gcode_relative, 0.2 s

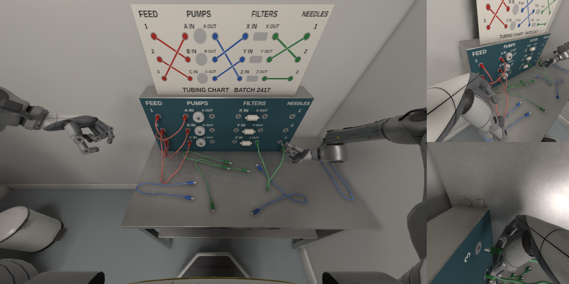R 667 -385 89, 60 80 -1, -2 0 -100, 3, tips 17 37 122, 20 63 124, 7 49 67, -11 46 60. L 446 357 342, -33 -49 -81, -92 34 17, 16, tips 16 -28 122, 18 -74 123, 7 -47 80, -11 -43 72. Base. Head 0 46. Camera 135 0 687, 69 0 -72, 0 -100 0

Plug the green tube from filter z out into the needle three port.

T1 G91 G1 X8.3 Y1.3 Z0.3 A0.1 B1.9 C2.5 S0.0
T1 M100 (thumb) 0.9 1.8 -0.7
T1 M100 (index) -0.3 -1.6 -1.5
T2 G91 G1 X-0.3 Y-0.2 Z0.2
